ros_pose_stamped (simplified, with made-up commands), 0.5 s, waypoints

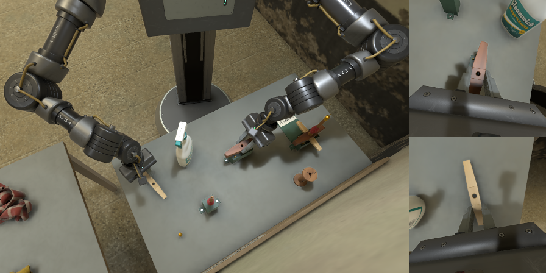R 534 -251 744, 20 13 -97, 56 -83 0, 19. L 490 102 813, 17 -45 -88, -94 -34 0, 27. Base. Camera 775 -99 1604, -39 8 -92, 16 99 2
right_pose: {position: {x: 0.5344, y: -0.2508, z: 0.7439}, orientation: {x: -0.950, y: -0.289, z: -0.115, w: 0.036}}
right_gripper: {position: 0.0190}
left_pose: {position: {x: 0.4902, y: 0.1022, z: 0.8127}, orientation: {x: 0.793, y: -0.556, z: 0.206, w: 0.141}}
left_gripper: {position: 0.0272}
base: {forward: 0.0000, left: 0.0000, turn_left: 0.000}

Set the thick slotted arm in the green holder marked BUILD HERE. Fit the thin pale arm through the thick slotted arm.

right_pose: {position: {x: 0.5344, y: -0.2508, z: 0.7440}, orientation: {x: -0.950, y: -0.289, z: -0.116, w: 0.035}}
right_gripper: {position: 0.0000}
left_pose: {position: {x: 0.4909, y: 0.1029, z: 0.7949}, orientation: {x: 0.793, y: -0.556, z: 0.206, w: 0.141}}
left_gripper: {position: 0.0000}
base: {forward: -0.0002, left: 0.0000, turn_left: 0.000}
